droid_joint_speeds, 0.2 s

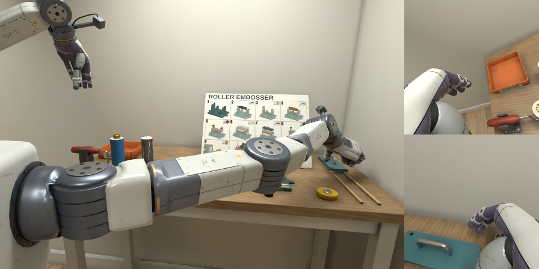R joints 91 79 -75 28 52 -50 80, 417 -968 47, 56 -26 -79, -37 -93 4, 72, tips 15 3 125, 24 90 126, 6 90 125, -10 41 65, -21 39 59. L joints 125 -3 -70 65 -101 107 -115, 512 -97 306, 0 0 -100, -100 0 0, 96, tips 15 12 123, 21 -106 124, 4 -106 125, -13 -107 122, -28 -104 102. Torso joints 443. Base. Camera -299 -344 335, 96 -16 -24, -16 -99 1

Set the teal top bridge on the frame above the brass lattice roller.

[0.00, 0.00, 0.00, -0.01, 0.00, 0.00, 0.00, 0.25, 0.000, 0.000, 0.000, 0.000, 0.000, 0.000, 0.000, 0.000, 0.000, 0.000, 0.000, 0.000, 0.000, 0.000, 0.000, 0.00, 0.00, 0.00, 0.00, 0.00, 0.00, 0.00, 0.00, 0.000, 0.000, 0.000, 0.000, 0.000, 0.000, 0.000, 0.000, 0.000, 0.000, 0.000, 0.000, 0.000, 0.000, 0.000, 0.000, 0.000, 0.000, 0.00]
